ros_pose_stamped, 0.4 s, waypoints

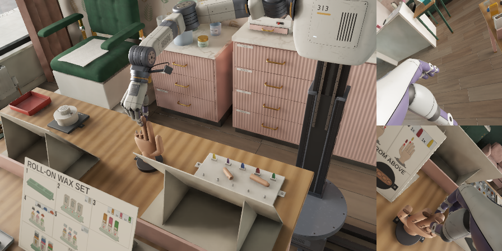R 586 -505 216, -4 0 -100, 99 13 -4, 6, tips 16 31 124, 16 58 125, 7 45 63, -10 43 56, -22 41 51. L 449 250 431, 0 0 -100, -94 -34 0, 96, tips 15 12 123, 21 -106 124, 4 -106 125, -13 -107 122, -28 -104 102. Base. Camera 1269 137 913, -65 -43 -62, -50 86 -8
right_pose: {position: {x: 0.5863, y: -0.5048, z: 0.2157}, orientation: {x: -0.659, y: -0.752, z: 0.013, w: 0.013}}
right_gripper: {position: 0.0061}
right_thumb: {thumb_x: 0.0155, thumb_y: 0.0308, thumb_z: 0.1241}
right_index: {index_x: 0.0157, index_y: 0.0584, index_z: 0.1254}
right_middle: {middle_x: 0.0069, middle_y: 0.0453, middle_z: 0.0630}
right_ring: {ring_x: -0.0100, ring_y: 0.0429, ring_z: 0.0556}
right_little: {little_x: -0.0217, little_y: 0.0413, little_z: 0.0510}
left_pose: {position: {x: 0.4494, y: 0.2502, z: 0.4306}, orientation: {x: -0.820, y: 0.573, z: 0.001, w: 0.001}}
left_gripper: {position: 0.0960}
left_thumb: {thumb_x: 0.0150, thumb_y: 0.0120, thumb_z: 0.1231}
left_index: {index_x: 0.0211, index_y: -0.1056, index_z: 0.1242}
left_middle: {middle_x: 0.0040, middle_y: -0.1062, middle_z: 0.1253}
left_ring: {ring_x: -0.0126, ring_y: -0.1069, ring_z: 0.1215}
left_little: {little_x: -0.0282, little_y: -0.1044, little_z: 0.1022}
base: {forward: 0.0000, left: 0.0000, turn_left: 0.000}

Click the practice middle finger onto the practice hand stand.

right_pose: {position: {x: 0.5863, y: -0.5047, z: 0.2084}, orientation: {x: -0.656, y: -0.755, z: 0.013, w: 0.013}}
right_gripper: {position: 0.0000}
right_thumb: {thumb_x: 0.0180, thumb_y: 0.0497, thumb_z: 0.1181}
right_index: {index_x: 0.0186, index_y: 0.0409, index_z: 0.1184}
right_middle: {middle_x: 0.0069, middle_y: 0.0448, middle_z: 0.0631}
right_ring: {ring_x: -0.0104, ring_y: 0.0424, ring_z: 0.0557}
right_little: {little_x: -0.0211, little_y: 0.0409, little_z: 0.0516}
left_pose: {position: {x: 0.4498, y: 0.2501, z: 0.4305}, orientation: {x: -0.819, y: 0.573, z: 0.001, w: 0.001}}
base: {forward: 0.0000, left: -0.0001, turn_left: 0.000}
